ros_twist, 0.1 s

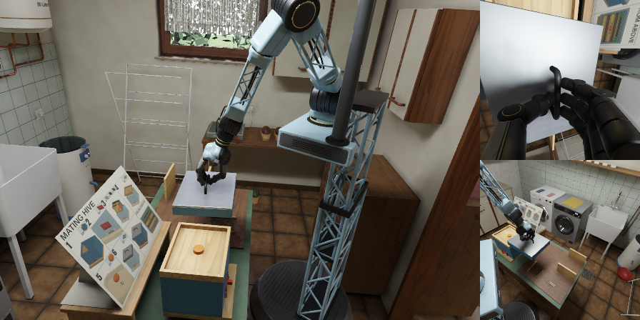R 395 422 355, 29 16 -94, 81 48 34, 6, tips 0 -21 175, 30 8 178, 0 9 177, -30 9 178. Camera -323 1296 1012, 48 -76 -45, -83 -56 6

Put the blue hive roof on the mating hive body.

twist: {linear: {x: -0.135, y: 0.201, z: -0.002}, angular: {x: 0.00, y: 0.00, z: 0.00}}
gripper: {position: 0.000}
thumb: {thumb_x: 0.000, thumb_y: 0.000, thumb_z: 0.000}
index: {index_x: 0.000, index_y: 0.000, index_z: 0.000}
middle: {middle_x: 0.000, middle_y: 0.000, middle_z: 0.000}
ring: {ring_x: 0.000, ring_y: 0.000, ring_z: 0.000}
